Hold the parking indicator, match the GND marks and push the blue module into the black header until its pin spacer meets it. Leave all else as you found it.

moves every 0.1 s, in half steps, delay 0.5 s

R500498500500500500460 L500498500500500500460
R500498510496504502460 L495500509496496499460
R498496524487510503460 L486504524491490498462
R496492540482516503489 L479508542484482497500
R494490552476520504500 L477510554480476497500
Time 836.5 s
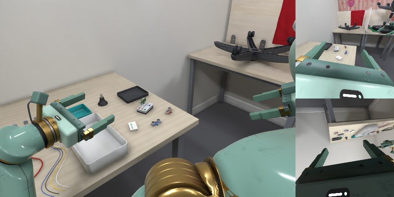C530 R580589381424550541451497413110e686596352 L466574366560506580576525441110e453625280

R496490556473524504500 L481510559477474497500
R496490553473524504500 L484508559475474496500
R496490546475524506500 L486508558475474496500
R498494537475524506500 L490508557477474497500
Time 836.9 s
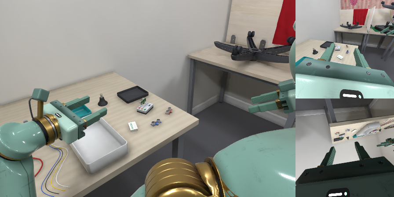C530 R580588385425551541447491416060e685595353 L464575369556509582579522443061e451623280

R501498521473524504500 L496510556477472497500
R505502504473524504500 L502510555477472497500
R508506493475524506500 L506510551478474495500
R508508491474524507500 L509512546478474495500
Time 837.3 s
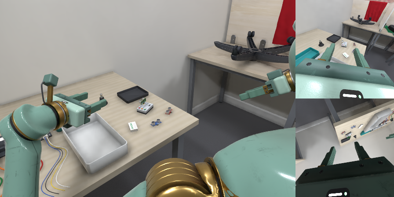C530 R579586397430557543434473430060e680591359 L460577382541523588589510456061e445615283

R509508492473524504500 L514514540477472497500
R510510490473524504500 L518516535477472497500
R510510488473524504500 L516516534478474495500
R508510486473522504500 L512514536480474497500
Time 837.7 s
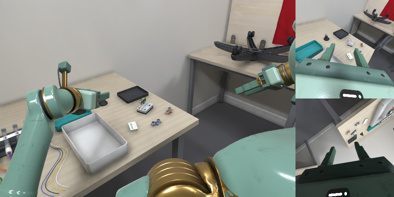C530 R579587400436564543424458449060e677586362 L460580395526538589596501472061e438603288

R508510486473522504500 L507514539478474498500
R510512488473524504500 L503512544477476497500
R509510492473524504500 L503506538483480496500
R507506501472522506500 L501504524490488497500
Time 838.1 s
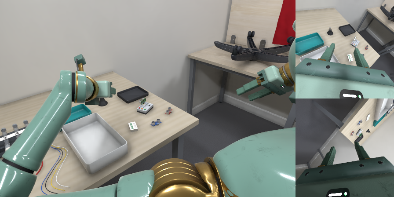C530 R581589398441569541419447474060e678582362 L463583403511553584599494491061e434587296

R505502507472522506500 L500500510496494499500
R504500511473524504500
R503502513473524504500
R502502514475522506500
